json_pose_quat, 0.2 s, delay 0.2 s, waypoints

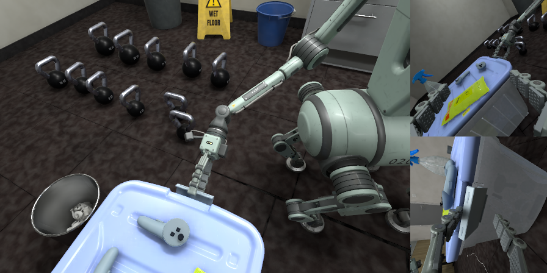R 614 181 380, 34 87 -37, -13 -34 -93, 66. L 376 506 557, 76 -63 -16, -63 -65 -43, 116. Camera 546 476 967, 6 -65 -76, -100 -2 -6
{"right": {"position": [0.614, 0.181, 0.380], "rotation": [0.553, -0.812, 0.153, -0.104], "gripper": 0.066}, "left": {"position": [0.376, 0.506, 0.557], "rotation": [0.079, 0.640, -0.412, 0.644], "gripper": 0.116}}

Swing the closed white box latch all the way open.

{"right": {"position": [0.608, 0.168, 0.364], "rotation": [0.545, -0.818, 0.154, -0.103]}, "left": {"position": [0.376, 0.506, 0.556]}}
